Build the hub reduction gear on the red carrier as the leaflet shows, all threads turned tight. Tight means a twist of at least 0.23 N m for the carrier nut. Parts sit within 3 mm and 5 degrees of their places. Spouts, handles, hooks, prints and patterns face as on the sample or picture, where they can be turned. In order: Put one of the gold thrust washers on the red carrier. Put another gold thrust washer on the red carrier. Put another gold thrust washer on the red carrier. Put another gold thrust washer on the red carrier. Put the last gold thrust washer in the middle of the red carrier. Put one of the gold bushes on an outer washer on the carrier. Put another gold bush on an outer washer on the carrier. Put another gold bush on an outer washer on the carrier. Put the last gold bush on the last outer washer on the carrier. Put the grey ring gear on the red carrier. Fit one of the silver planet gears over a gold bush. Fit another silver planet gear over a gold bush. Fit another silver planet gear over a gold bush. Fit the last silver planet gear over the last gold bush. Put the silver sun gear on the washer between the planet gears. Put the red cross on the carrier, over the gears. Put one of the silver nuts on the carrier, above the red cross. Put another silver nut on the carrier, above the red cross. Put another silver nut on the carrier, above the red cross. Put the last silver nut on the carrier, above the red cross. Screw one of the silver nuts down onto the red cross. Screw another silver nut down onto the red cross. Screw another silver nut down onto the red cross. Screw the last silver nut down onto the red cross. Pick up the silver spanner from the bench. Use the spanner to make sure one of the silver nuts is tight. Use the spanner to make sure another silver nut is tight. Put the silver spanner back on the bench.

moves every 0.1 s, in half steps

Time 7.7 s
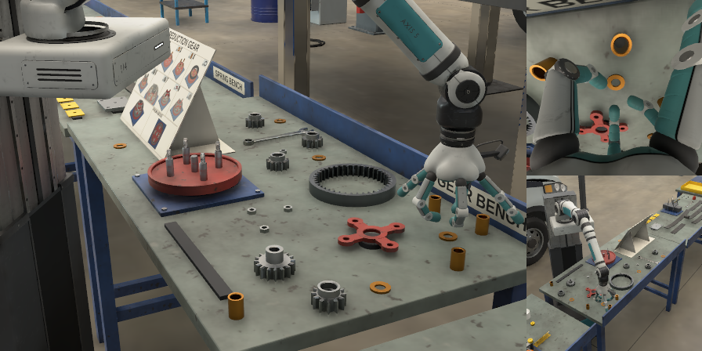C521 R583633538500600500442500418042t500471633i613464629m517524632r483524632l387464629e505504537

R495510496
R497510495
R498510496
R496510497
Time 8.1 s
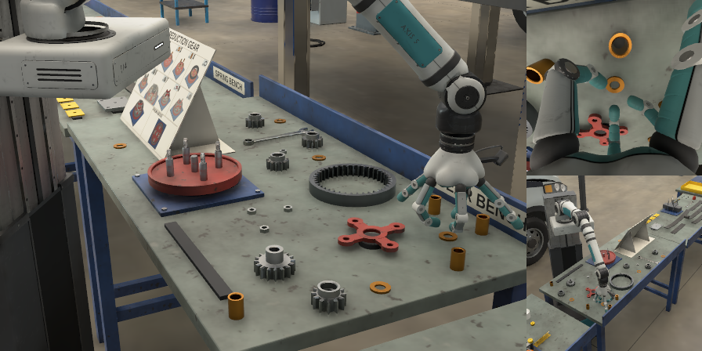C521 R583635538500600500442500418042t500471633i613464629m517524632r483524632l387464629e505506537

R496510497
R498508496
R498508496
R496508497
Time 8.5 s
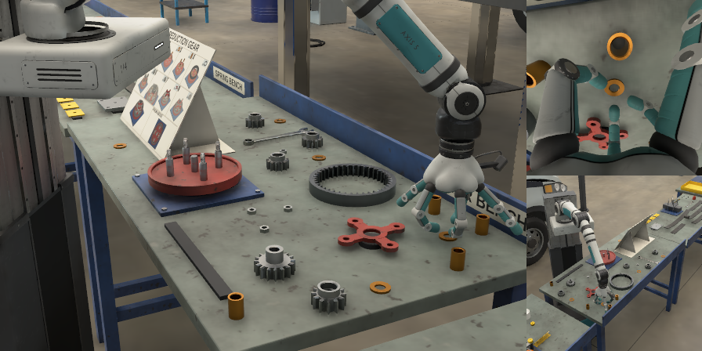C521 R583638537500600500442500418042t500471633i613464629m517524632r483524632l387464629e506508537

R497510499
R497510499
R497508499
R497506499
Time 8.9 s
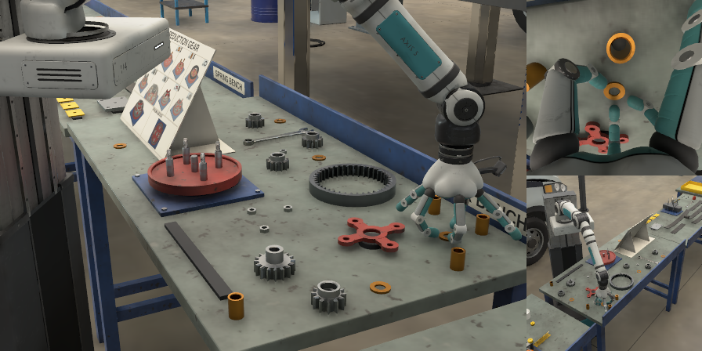C521 R583640537500600500442500418042t500471633i613464629m517524632r483524632l387464629e506510537

R497506499
hold
R498500496
R498500496
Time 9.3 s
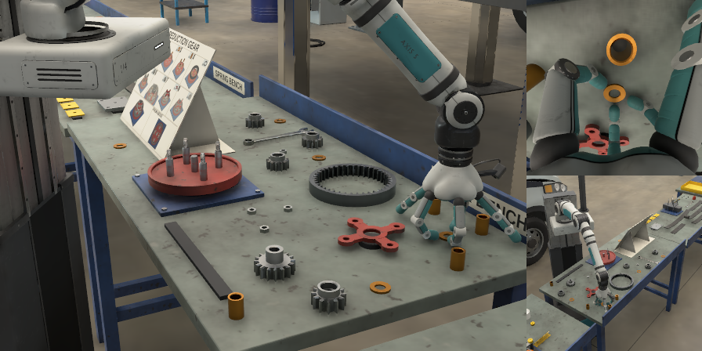C521 R583641537500600500442500418042t500471633i613464629m517524632r483524632l387464629e506511537

R497502499
R497502499
R497502499
hold
R497502499
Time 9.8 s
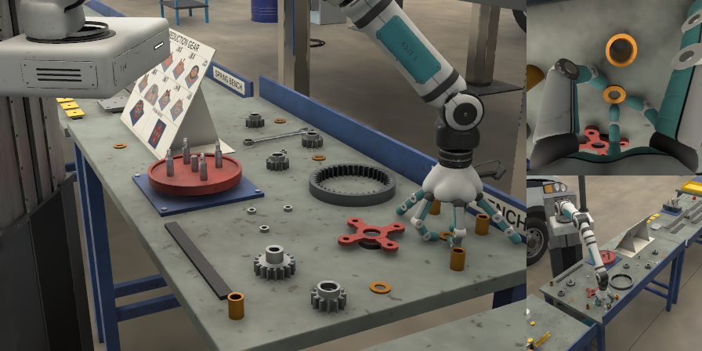C521 R583642537500600500442500418042t500471632i613464629m517524632r483524632l387464629e506511537

R497504499
R497498499m501500501
hold
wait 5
R496500497t500504500m498497500r502497500
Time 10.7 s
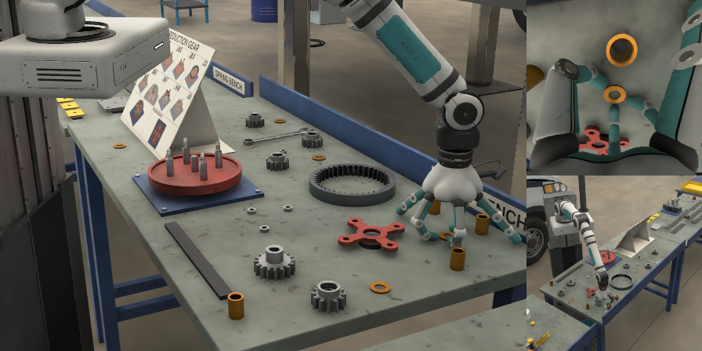C521 R583642537500600500442500418042t500471632i613464629m517524632r483524632l387464629e506511537

Rt500505500m497496500r503496500
Rt500505500
Rt500504500m497496500r503496500
Rt500504500m497497500r502496500
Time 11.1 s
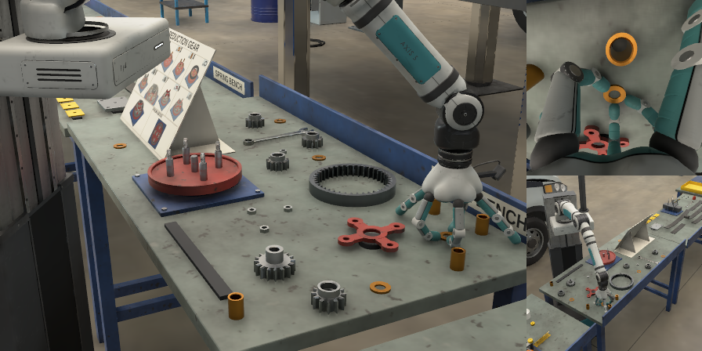C521 R583642537500600500442500418031t500477632i613464629m514519632r486519632l387464629e506511537

Rt500504500m497497500r502496500
Rt500502499i498500502m499498499r501498499l502500502
R496498497t500501498i496501503m499498498l504501503
R496492497i495501504l505501504
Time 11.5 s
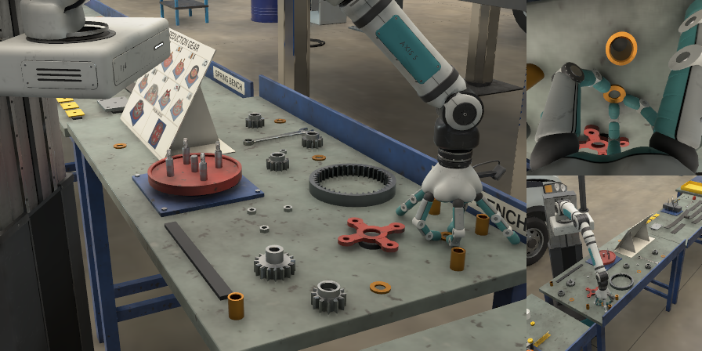C521 R582642537500600500442500418029t500478632i611464630m513518632r487518632l389464630e506511537

R495480496t500503498m498497498r502498498
R484462493i496501503m498498499r502498499l504501503
R473446488t500504498i496501503m498497499l504501503
R454438479i496502504r503497498l504502504
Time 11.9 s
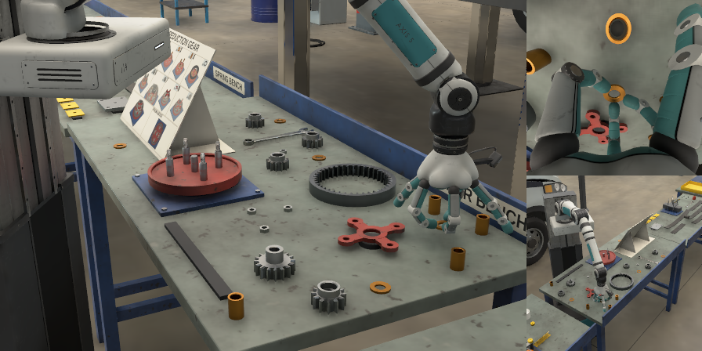C521 R579633535500600500442500418028t500478632i606465635m513518632r487518632l394465635e505502536

R436440471498500501500t500505497i496502503m498496498l504502503
R424446466i495502504m497496497r504496497l505502504
R421454464t500506497i497501502m497495497r504495497l503501502
R430464468i495501503r504495496l505501503
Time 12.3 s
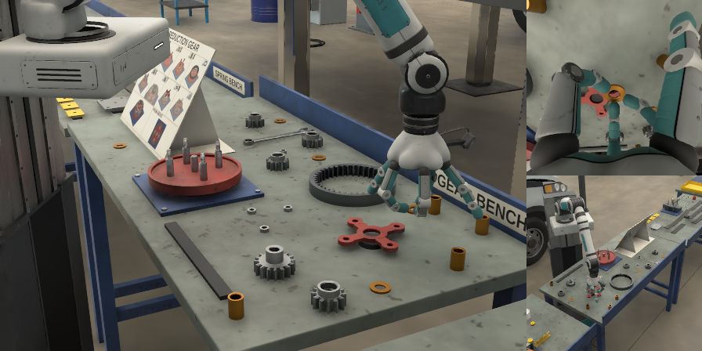C521 R563623529501600499442500418028t500478632i601467638m513518632r487518632l399467638e499483533

R445472475t500507496m496494496r505494496
R463482482i495502503r505494495l505502503
R475488488t500508495i494502503l506502503
R488494495t500507495i494502504l506502504
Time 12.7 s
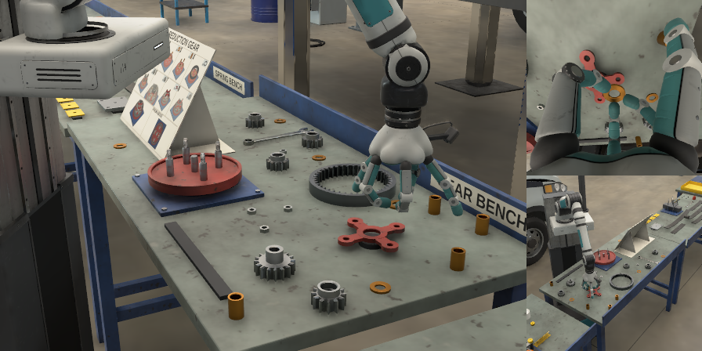C521 R556620526500600499442500418028t500478632i596469641m513518632r487518632l404469641e495475531

Ri494502503l506502503
hold
Rt500507496i497501501l503501501
hold
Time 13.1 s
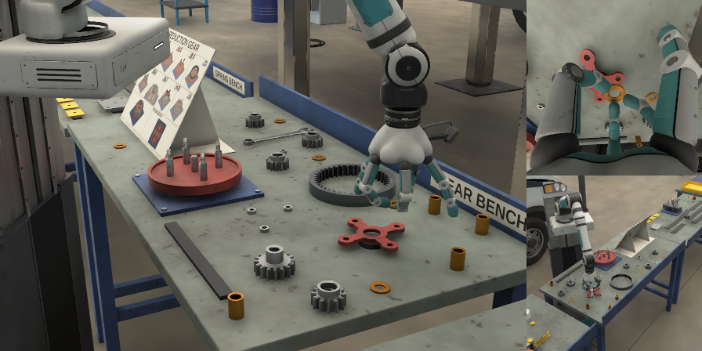C521 R556620526500600499442499418028t500478632i590471645m513518632r487518632l410471645e495475531

B498502500
Ri499500501m496495497r504495496l501500501 B494507500
Rt500506496 B489512500
B484517500
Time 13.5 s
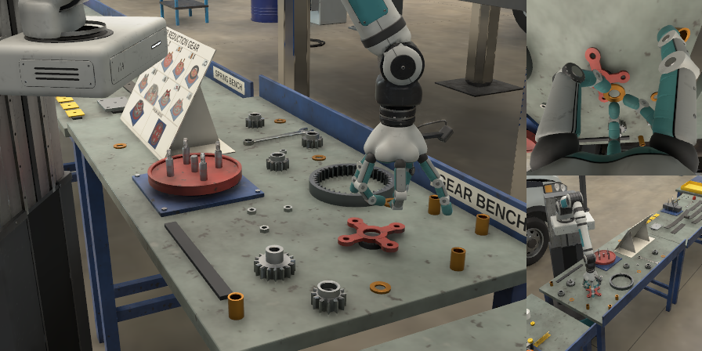C521 R553620529500600500442500418028t500478633i589471645m513518633r487518632l411471645e493475534

Rm497495497 B480522500
B477527500
B473530500
B470533500
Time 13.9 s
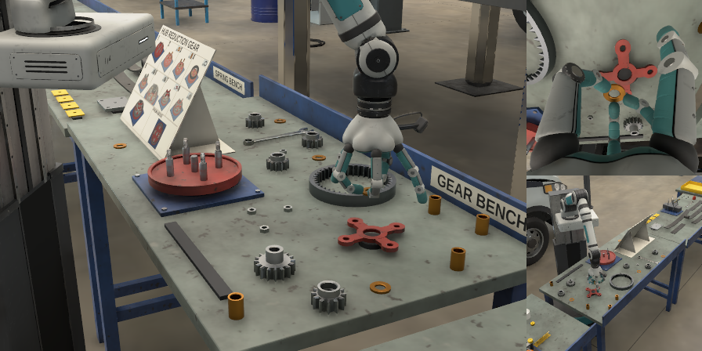C521 R545620543500600499442499418028t500478633i589471645m513518633r487518632l411471645e485475546

B467536500
B465539500
R497498499 B463541500
B462543500
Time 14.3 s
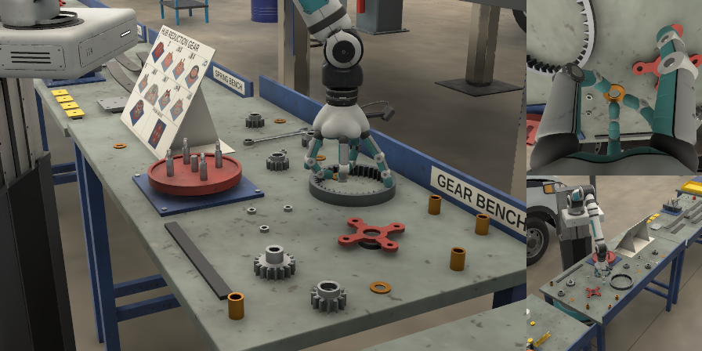C521 R532620562500600499442499418028t500478633i589471645m513518633r487518632l411471645e473475565

B461544501
B460544501
B460544500
B461543500
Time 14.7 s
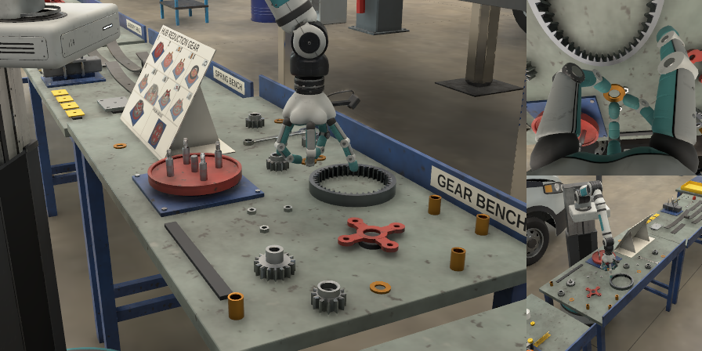C521 R518620584500600499442499418028t500478633i589471645m513518633r487518632l411471645e459475587

B463542500
B465540500
B467537500
B469534500
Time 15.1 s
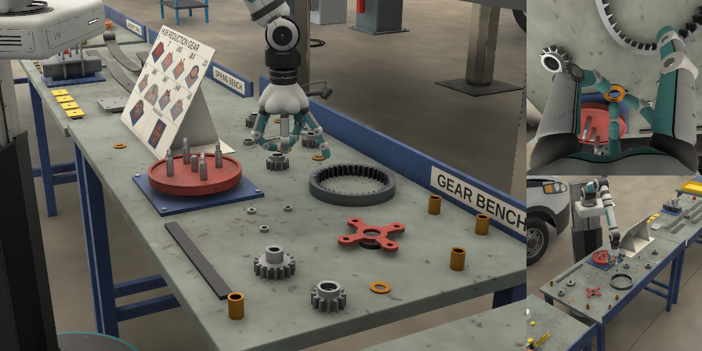C521 R507620603500600499442499418028t500478633i589471645m513518633r487518632l411471645e447475606

B472531500
B476527500
B479523500
B483519500
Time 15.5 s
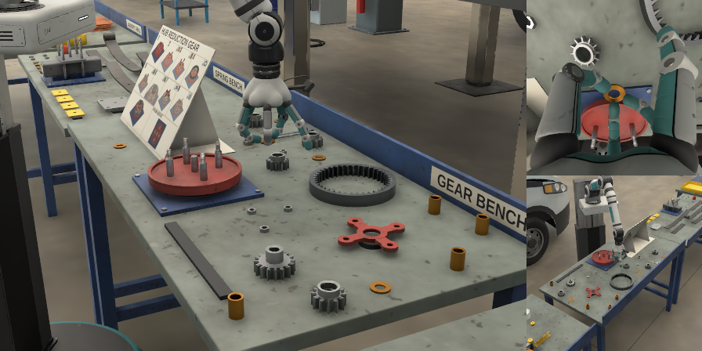C521 R498620616500600499442499418028t500478633i589471645m513518633r487518632l411471645e438475620

B488514500
B493508500
B497503500
hold
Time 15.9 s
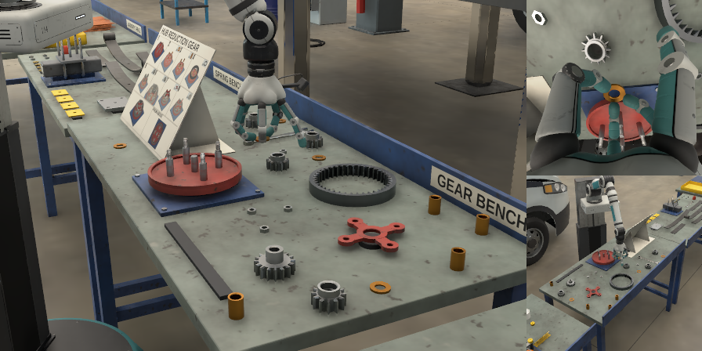C521 R496620619500600499442499418028t500478633i589471645m513518633r487518632l411471645e435475624

hold
hold
hold
R491484496
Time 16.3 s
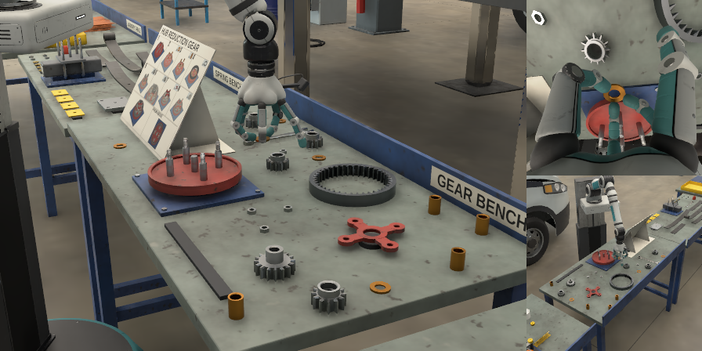C521 R496619619500600499442499418028t500478633i589471645m513518633r487518632l411471646e435475624

R481470490500502500500
R461464478500518500500
R440464469500536500500
R424468462502550499500
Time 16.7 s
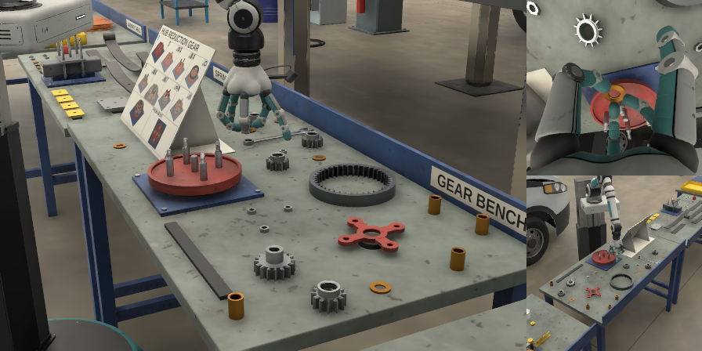C521 R487612615500600499429500430028t500478633i589471645m513518633r487518632l411471646e430467622

R419476460502556499500
R425488464501546502500t500505496r504496497
R441500471501530502500
R463510482500514500500
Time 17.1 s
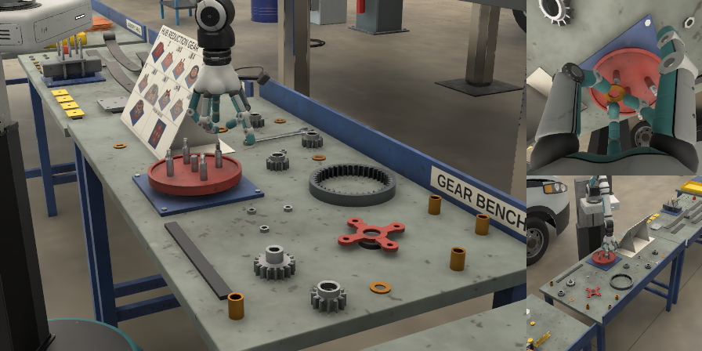C521 R473610608500600500412500453028t500478633i589471645m513518633r487518632l411471646e423460618

R478514489
R491510496
hold
hold
hold
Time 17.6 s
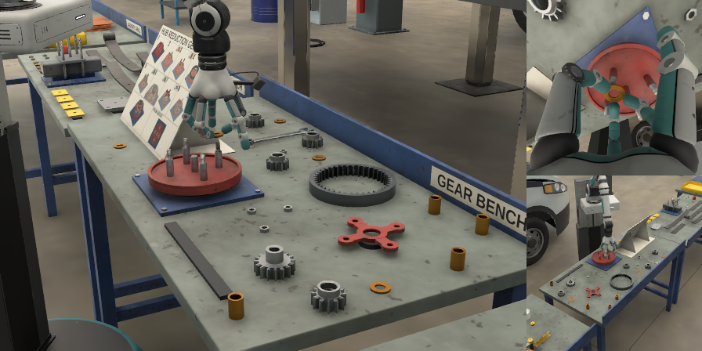C521 R471613607500600500411500454028t500478632i589471645m513518633r487518632l411471646e423460617

R502502499
R504508500498500501500
R503516501
R501522502500500500500
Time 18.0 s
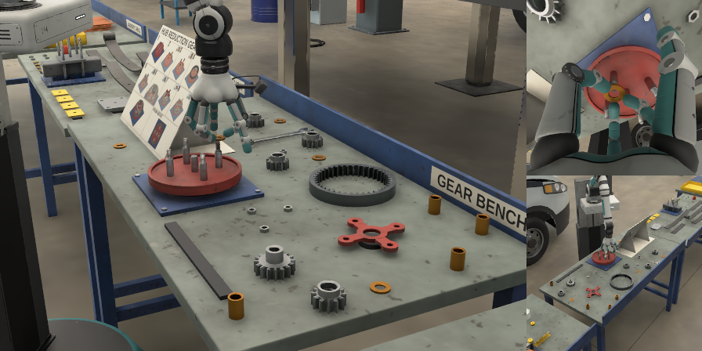C521 R472615607500600499411499454028t500478632i589471645m513518633r487518632l411471646e425462617

R498528501
R497534499
R498538496
R498538496
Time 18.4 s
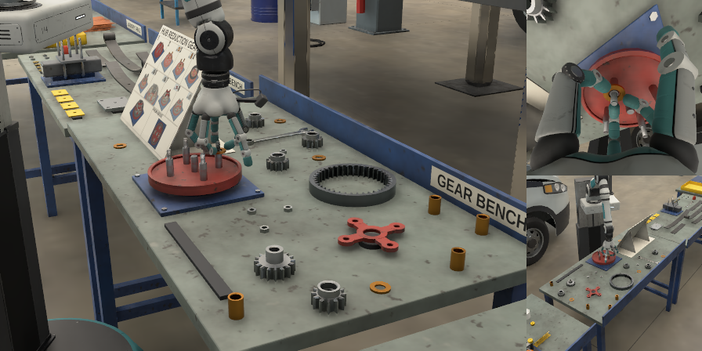C521 R472623607500600500411499454028t500478632i589471645m513517633r487518632l411471646e429468616

R497536499
R497530499
R499524498
R497518499
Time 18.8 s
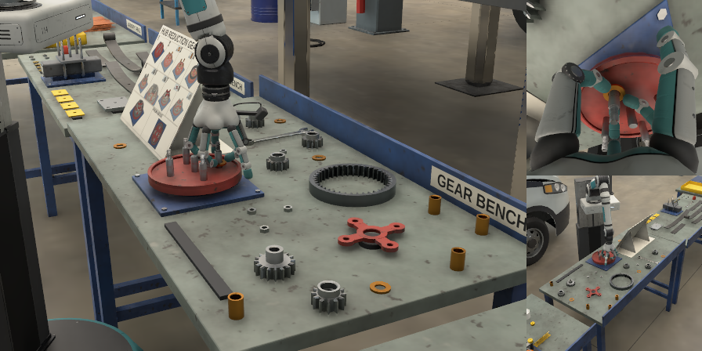C521 R472630607500600500411499454028t500478632i589471645m513517633r487518632l411471646e432473616

R497512499
R497508499
hold
hold
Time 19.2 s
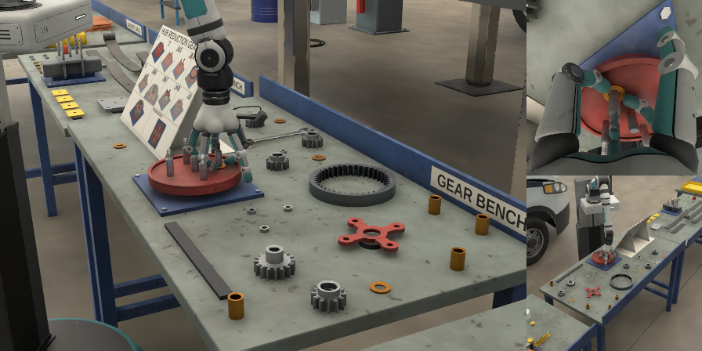C521 R472631608500600500411500454028t500478632i589471645m513517633r487518632l411471646e433475615

Rt500505497m497496497r503496497
Rt500502499m499499499r501499499
Rt500499500m500501500r500501500
Rm501501500
Rt500498500r499501500
Rt500498500m501501500r499501500
Rt500496500m502503500r497503500
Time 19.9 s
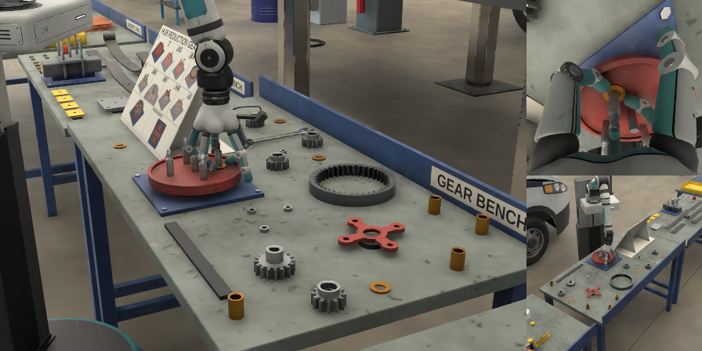C521 R472631608500600500411500454031t500477632i589471645m514518633r486519632l411471646e433475615

Rt500492501i508497496m504505500r496505500l492497496
Rt500492501i513496492l487496492
Rt500492501i513496492l487496492
Ri513496491m501502500l487496491
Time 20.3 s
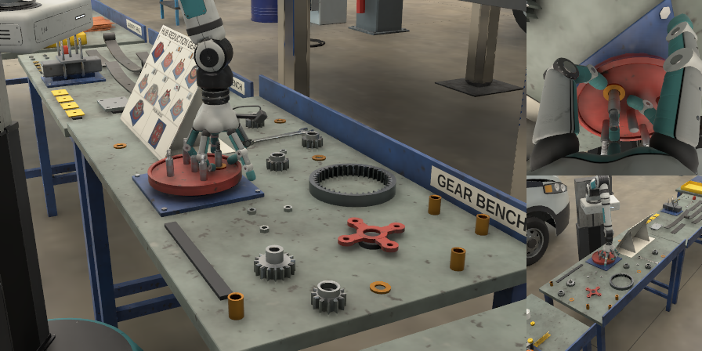C521 R472631607500600500411500454042t500470631i601467639m517523633r483524633l399467639e433474615

Rt500495502i513496489m500501500l487496489
Rt500500501i508497494m499499499r501498499l492497494
Rt500503500i498501502m498497498r502496498l502501502
R499498498i494502505l506502505
